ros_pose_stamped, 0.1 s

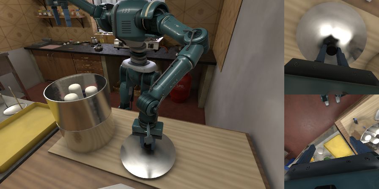R 405 -98 475, 0 0 -100, 0 100 0, 110. L 439 481 53, 0 0 -100, 49 -87 0, 31. Base. Camera 730 724 542, -62 -57 -53, -67 74 -2
right_pose: {position: {x: 0.4052, y: -0.0985, z: 0.4749}, orientation: {x: 0.001, y: 1.000, z: 0.000, w: 0.000}}
right_gripper: {position: 0.1100}
left_pose: {position: {x: 0.4386, y: 0.4811, z: 0.0534}, orientation: {x: -0.967, y: -0.253, z: -0.002, w: 0.001}}
left_gripper: {position: 0.0313}
base: {forward: 0.0000, left: 0.0000, turn_left: 0.000}

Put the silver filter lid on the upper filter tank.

right_pose: {position: {x: 0.4048, y: -0.0987, z: 0.4751}, orientation: {x: 0.001, y: 1.000, z: 0.000, w: 0.000}}
left_pose: {position: {x: 0.4395, y: 0.4814, z: 0.0864}, orientation: {x: -0.967, y: -0.253, z: -0.003, w: 0.001}}
left_gripper: {position: 0.0199}
base: {forward: -0.0001, left: 0.0000, turn_left: 0.000}
